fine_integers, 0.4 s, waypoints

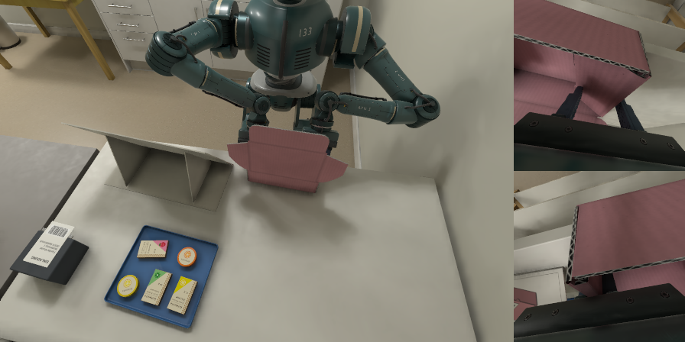R 398 -61 26, 54 -2 -84, 3 100 -1, 9. L 401 149 65, 58 -2 -82, 2 100 -1, 59. Base. Camera 891 44 738, -54 -10 -83, -16 99 -1
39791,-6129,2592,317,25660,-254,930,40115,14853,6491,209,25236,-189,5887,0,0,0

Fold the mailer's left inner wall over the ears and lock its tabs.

39772,-6165,2273,231,25528,-296,0,40181,16215,3612,275,25288,-127,3027,0,22,4
